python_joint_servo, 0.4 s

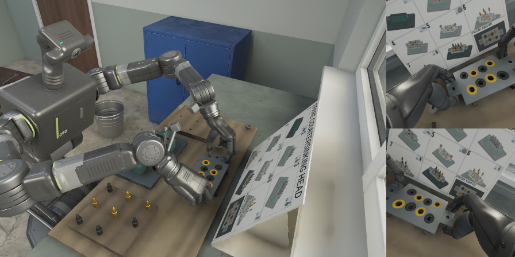R joints 122 30 -93 77 -98 62 -124, 705 -95 37, 0 28 -96, 100 0 0, 35, tips 15 20 124, 24 70 126, 7 70 125, -10 40 64, -21 39 57. L joints 125 28 -99 75 86 -59 56, 706 86 36, -1 -28 -96, -100 1 0, 35, tips 15 -21 124, 24 -71 125, 6 -71 125, -10 -40 63, -21 -39 57. Torso joints 107. Base. Camera 875 -550 633, -31 74 -60, 91 42 5
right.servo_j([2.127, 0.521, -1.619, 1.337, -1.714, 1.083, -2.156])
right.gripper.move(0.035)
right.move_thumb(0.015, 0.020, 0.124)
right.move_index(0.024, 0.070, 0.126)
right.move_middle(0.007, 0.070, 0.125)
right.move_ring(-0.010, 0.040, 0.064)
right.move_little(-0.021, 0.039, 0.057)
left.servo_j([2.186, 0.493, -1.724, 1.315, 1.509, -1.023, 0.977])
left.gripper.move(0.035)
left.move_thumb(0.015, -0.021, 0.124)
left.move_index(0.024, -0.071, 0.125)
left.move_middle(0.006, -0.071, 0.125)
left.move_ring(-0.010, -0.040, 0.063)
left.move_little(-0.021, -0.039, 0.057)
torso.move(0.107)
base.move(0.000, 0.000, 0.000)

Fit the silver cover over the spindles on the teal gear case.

right.servo_j([2.155, 0.510, -1.601, 1.314, -1.689, 1.117, -2.177])
right.gripper.move(0.020)
right.move_thumb(0.017, 0.042, 0.119)
right.move_index(0.023, 0.058, 0.123)
right.move_middle(0.006, 0.060, 0.122)
right.move_ring(-0.010, 0.040, 0.059)
right.move_little(-0.021, 0.039, 0.054)
left.servo_j([2.211, 0.486, -1.701, 1.292, 1.534, -1.061, 0.952])
left.gripper.move(0.020)
left.move_thumb(0.017, -0.043, 0.119)
left.move_index(0.023, -0.059, 0.123)
left.move_middle(0.005, -0.060, 0.122)
left.move_ring(-0.010, -0.041, 0.059)
left.move_little(-0.021, -0.040, 0.053)
